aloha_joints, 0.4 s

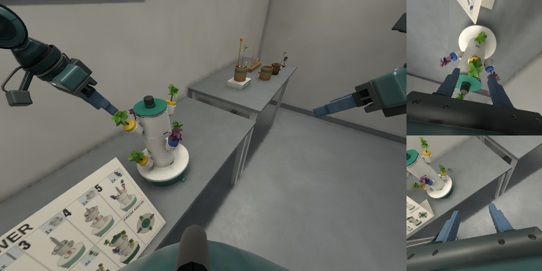R joints 102 89 -72 129 -81 72 16, 403 -295 444, 59 32 -74, 47 -88 -1, 58. L joints 104 61 -84 104 101 -80 11, 493 241 405, 31 -30 -90, 57 82 -7, 58. Torso joints 429. Base. Camera 113 -4 625, 75 -4 -66, -5 -100 0
[1.819, 1.073, -1.471, 1.818, 1.763, -1.401, 0.189, 0.52, 1.788, 1.560, -1.260, 2.259, -1.406, 1.257, 0.279, 0.53, 0.429, 0.000, 0.000, 0.000]

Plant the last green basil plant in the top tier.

[1.832, 1.093, -1.456, 1.802, 1.838, -1.452, 0.461, 0.52, 1.789, 1.560, -1.260, 2.259, -1.406, 1.257, 0.279, 0.53, 0.429, 0.000, 0.000, 0.000]
